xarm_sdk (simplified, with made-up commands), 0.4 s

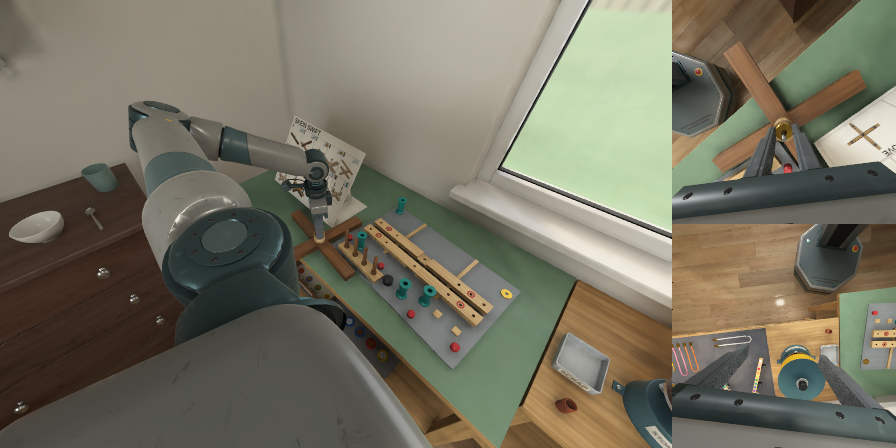R 604 -302 391, 0 0 -100, 0 100 0, 128. L 311 612 67, 0 0 -100, 29 96 0, 30. Base. Head 62 45. Camera 92 73 689, 33 62 -71, 88 -47 0
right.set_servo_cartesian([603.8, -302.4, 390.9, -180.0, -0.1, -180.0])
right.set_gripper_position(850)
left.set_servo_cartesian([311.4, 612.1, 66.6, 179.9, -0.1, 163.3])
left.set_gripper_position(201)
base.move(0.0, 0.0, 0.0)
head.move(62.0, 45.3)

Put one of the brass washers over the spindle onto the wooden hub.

right.set_servo_cartesian([603.5, -302.5, 391.0, -180.0, 0.0, -180.0])
left.set_servo_cartesian([310.9, 612.4, 65.3, 179.9, 0.0, 163.3])
left.set_gripper_position(281)
base.move(0.1, 0.0, 0.0)
